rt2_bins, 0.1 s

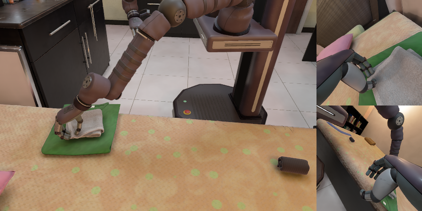R 480 88 220, -9 28 -96, -31 90 30, 45, tips 15 12 140, 21 72 141, 4 72 140, -12 73 136, -27 75 121. L 758 533 48, 7 1 -100, -98 -20 -7, 14, tips 15 -27 139, 21 -57 140, 4 -55 141, -12 -56 136, -27 -58 121. Camera 434 1229 690, -2 -80 -59, -100 3 0

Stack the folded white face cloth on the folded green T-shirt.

0 128 128 128 128 128 128 153 128 128 128 128 128 128 128 128 128 128 128 128 128 128 128 127 128 128 128 128 128 238 128 127 128 128 129 128 128 129 128 128 129 128 128 130 128
